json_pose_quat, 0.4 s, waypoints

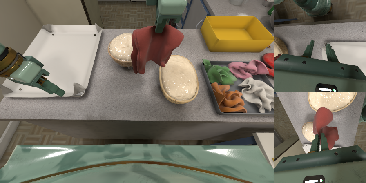R 444 -61 307, 34 2 -94, -94 -3 -34, 6. L 308 269 171, 0 -26 -97, 32 92 -25, 40. Base. Head 0 60. Camera 118 1 500, 50 0 -87, 0 -100 0
{"right": {"position": [0.444, -0.061, 0.307], "rotation": [0.126, -0.709, 0.685, -0.115], "gripper": 0.006}, "left": {"position": [0.308, 0.269, 0.171], "rotation": [0.022, 0.158, 0.979, -0.130], "gripper": 0.040}, "base": [0.000, 0.000, 0.000], "head": [0.002, 1.049]}

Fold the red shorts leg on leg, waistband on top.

{"right": {"gripper": 0.008}, "base": [0.010, -0.051, 0.000]}
